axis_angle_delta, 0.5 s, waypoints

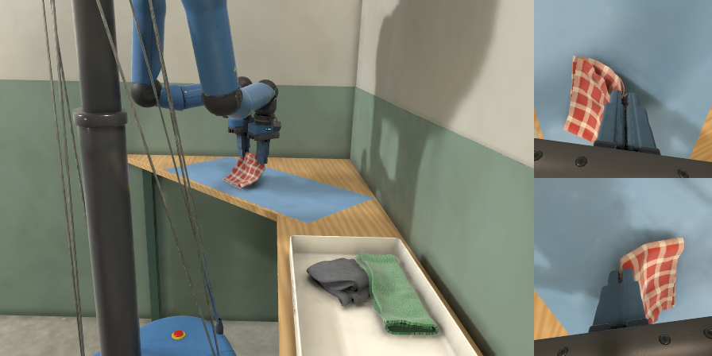R 378 110 888, -1 5 -100, -98 -22 0, 3. L 354 219 889, 1 -5 -100, 98 21 0, 6. Base. Camera -195 -1195 1241, 40 87 -28, 91 -41 2

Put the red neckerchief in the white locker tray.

right position: 2.1 0.5 -4.0; gripper: 0.0
left position: 2.2 0.5 -4.0; gripper: 0.7
base: 0.0 0.0 0.0
